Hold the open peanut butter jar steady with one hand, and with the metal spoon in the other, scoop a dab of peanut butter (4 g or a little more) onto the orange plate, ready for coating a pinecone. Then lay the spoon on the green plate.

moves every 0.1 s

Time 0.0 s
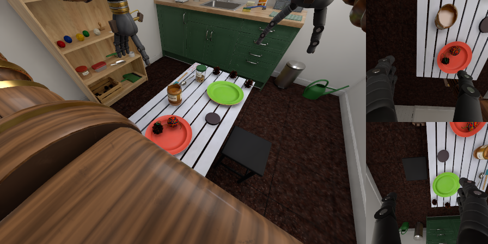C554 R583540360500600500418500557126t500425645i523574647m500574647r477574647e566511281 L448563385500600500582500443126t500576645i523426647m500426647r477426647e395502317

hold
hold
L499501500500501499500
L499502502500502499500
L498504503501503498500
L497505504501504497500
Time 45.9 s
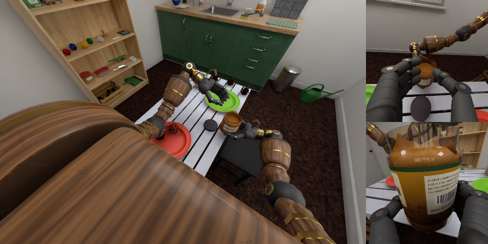C554 R565646348406507533533500594083t500450645i523552647m500551647r477551647e579613258 L547608363571538440437497423024t500522645i523479646m500480647r477479646e467616328

L466514528510491512500
L466513528510491512500
L466513528510491512500
L467513528510491512500
L467514527510491512500
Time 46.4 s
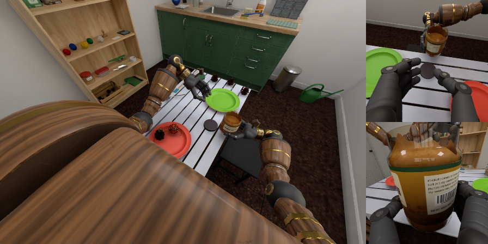C554 R565646348406507533533500594083t500450645i523552647m500551647r477551647e579614258 L528616380567564462452500413026t500522645i523479646m500479647r477479646e452613333

L467514527510491512500
L466513528510491512500
L467513528510491512500
L467513528510491512500
L467513528510491513500
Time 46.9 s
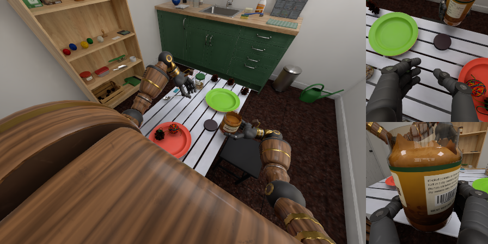C554 R565646348406507533533500594083t500450645i523552647m500551647r477551647e579614258 L509625397555583487467508406026t500522645i523479646m500479647r477479646e441610334

L467514527510491513500
L467514527510491512500
L467514528510490512500
L468514528510490512500
L468514528510491512500
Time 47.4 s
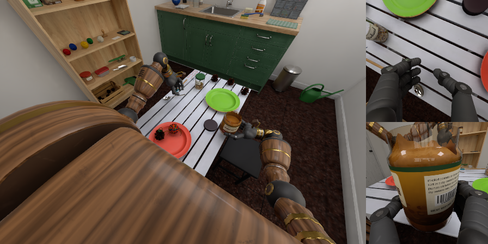C554 R565646348406507533533500594083t500450645i523552647m500551647r477551647e579614258 L493633412537593510480518404026t500522645i523479646m500479647r477479646e436608335

L467514528511491513500
L467515528511491513500
L468515528510491512500
L469514527510491512500
L475511521508493510500
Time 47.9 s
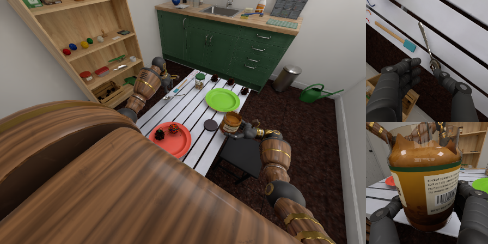C554 R565646348406507533533500594083t500450645i523552647m500551647r477551647e579614258 L472642430509594533491534406026t500522645i523479646m500479647r477479646e435608334

L483508514506495507500
L492504507
L498501502501499501500
hold
L500499499
L500500499
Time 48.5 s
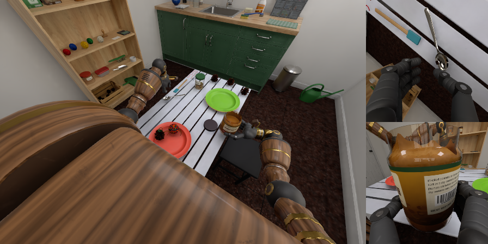C554 R565646348406507533533500594083t500450645i523552647m500551647r477551647e579614258 L469643434503593537492537407026t500522645i523479646m500479647r477479646e436609334

L499506499
L499514500
L499523501
L499528500
L499524500
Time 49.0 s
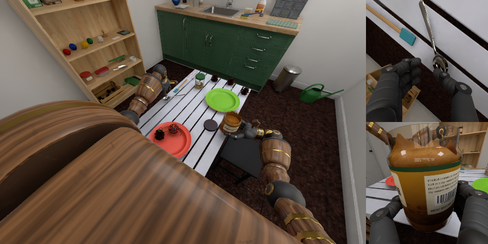C554 R565646348406507533533500594083t500450645i523552647m500551647r477551647e579614258 L469653434503593537492537407026t500522645i523479646m500479647r477479646e437611333

L499517500
L499512499
L500510496
L500506491
L500503484
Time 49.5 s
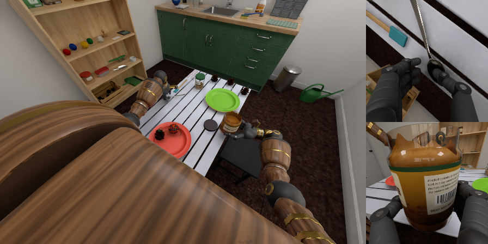C554 R565646348406507533533500594083t500450645i523552647m500551647r477551647e579614258 L469660433503593537492537407024t500521644i523479646m500479647r477479646e437613331

L500502479
R499498500 L500500478t500503500
L499500477
L499500477t500504501
L500500477
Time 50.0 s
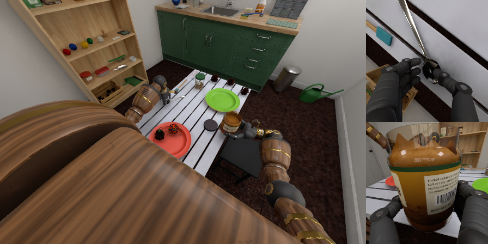C554 R565646348406507533533500594083t500450645i523552647m500551647r477551647e579614258 L469661421503593537492537408025t500522644i523479646m500479647r477479646e428617323

L500500477t500503501
L500500477500500500500
L499499478
L499496480t500504501
L500491484
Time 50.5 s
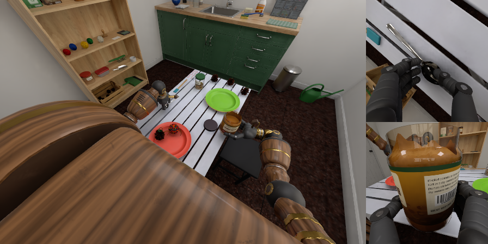C554 R565646348406507533533500594083t500450645i523552647m500551647r477551647e579614258 L469660409503593537492538408027t500523645i523479646m500479647r477479646e420619316

L500484492499499500500t500500501
L501480498499497500500t500499500
L503483503497492499500
L505488506494487499500
L507492507493485499500
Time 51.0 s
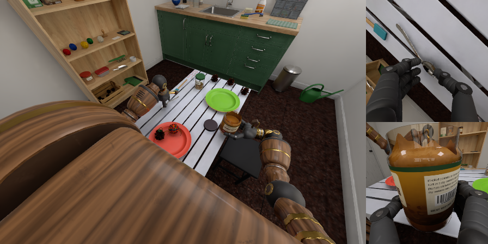C554 R565646348406507533533500594083t500450645i523552647m500551647r477551647e579614258 L470652408500594533504533406027t500524645i523479646m500479647r477479646e423618320

L507493508494484499500t500499500
L506493508493483499500
L506493507493483499500
L506494507494483499500
L507494508494483498500
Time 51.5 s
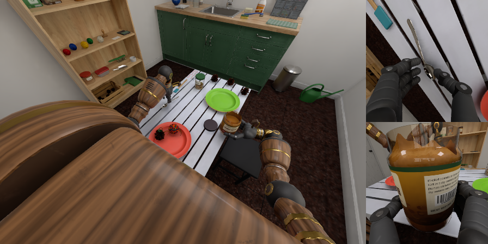C554 R565646348406507533533500594083t500450645i523552647m500551647r477551647e579614258 L473649412494598520532521408026t500523645i523479646m500479647r477479646e438616328

L506494508493483498500
L506494508493483499500
L506493508493483499500
L506493507494483499500
L506494507494483499500
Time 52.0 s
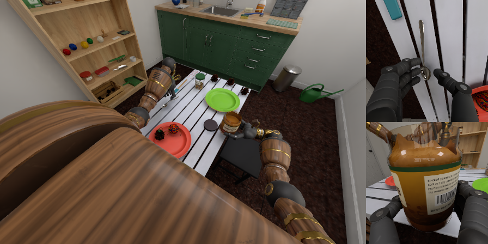C554 R564646348406507533533500594083t500450645i523552647m500551647r477551647e579614258 L477646416493600503564507423026t500523645i523479646m500479647r477479646e449608337

L506494508494484499500
L504495506495487499500
L503496504496491499500
L501497502498495499500
L500498500
